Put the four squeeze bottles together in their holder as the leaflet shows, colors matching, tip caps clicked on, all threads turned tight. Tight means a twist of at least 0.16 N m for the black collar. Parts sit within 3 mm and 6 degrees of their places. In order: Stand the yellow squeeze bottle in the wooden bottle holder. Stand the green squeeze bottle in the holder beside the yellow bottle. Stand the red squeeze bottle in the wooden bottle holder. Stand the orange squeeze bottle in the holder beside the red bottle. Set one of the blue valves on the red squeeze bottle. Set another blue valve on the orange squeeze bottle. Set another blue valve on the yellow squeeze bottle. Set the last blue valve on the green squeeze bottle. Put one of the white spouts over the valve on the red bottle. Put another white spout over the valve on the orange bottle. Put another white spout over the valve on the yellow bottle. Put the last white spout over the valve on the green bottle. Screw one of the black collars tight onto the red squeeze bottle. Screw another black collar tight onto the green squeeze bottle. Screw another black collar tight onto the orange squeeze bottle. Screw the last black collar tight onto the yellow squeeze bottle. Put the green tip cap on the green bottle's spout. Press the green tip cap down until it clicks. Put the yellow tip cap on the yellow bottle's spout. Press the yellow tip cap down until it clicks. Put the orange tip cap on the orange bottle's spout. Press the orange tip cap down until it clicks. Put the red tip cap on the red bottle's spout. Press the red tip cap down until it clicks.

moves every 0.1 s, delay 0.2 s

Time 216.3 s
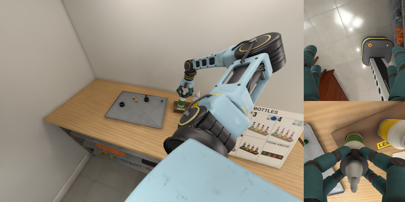C545 R560622390500600501583500444012t521487628i519515629m481518629r481481630e578531325 L369594220500600500558500581112t519566631i519434631m481434631r481566631e403550153 E446544

R501511500499502500500
hold
hold
R501500501i500460471m500459472r500543471
R501499501t498517491i500469482m500468482r500533481
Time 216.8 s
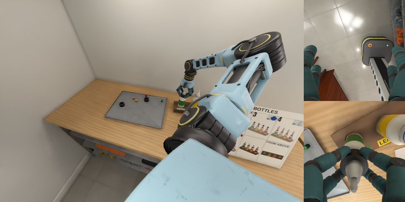C545 R560622389500600500580500441012t521487628i519515629m481518629r481481630e578531325 L369594220500600500558500581112t519566631i519434631m481434631r481566631e403550153 E446544

R501499501t498500500i500492497m500491497r500511496
Rt498486503i500511502m500509502r500492501
R500499498t498484503i500514502m500512502r500490501
Rt498484502i500516502m500513502r500490501
Rt499492501r500493501
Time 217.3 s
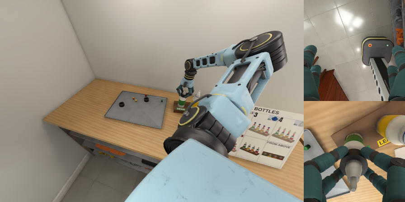C545 R560622389500600500580500440029t520477631i519522630m481523630r481476630e578530324 L369593219500600500558500581112t519566631i519434631m481434631r481566631e403550151 E446544

Rt499498500i500504500m500502500r500498500
Rt500501500i500499500
Rt500502500r500501500
hold
Rm500499500
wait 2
